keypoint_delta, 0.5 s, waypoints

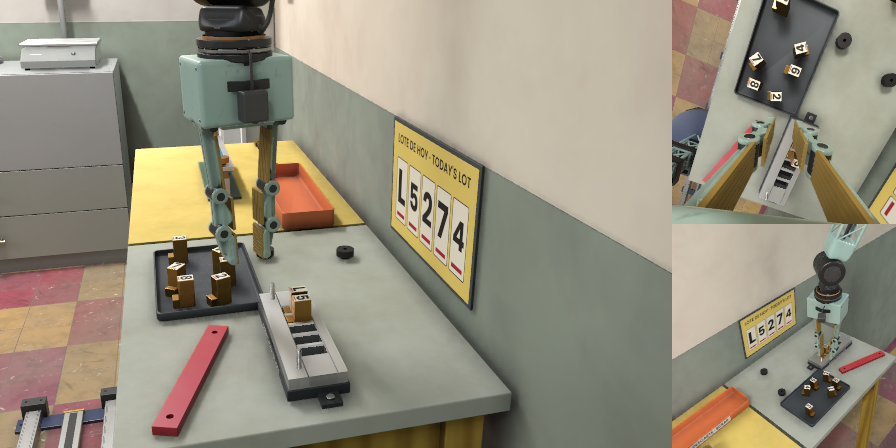R -119 331 820, 1 100 -1, 88 -1 48, 32. Camera 443, 0 35 94, 100 0 0

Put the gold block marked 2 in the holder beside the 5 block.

R461528529496500493496500509
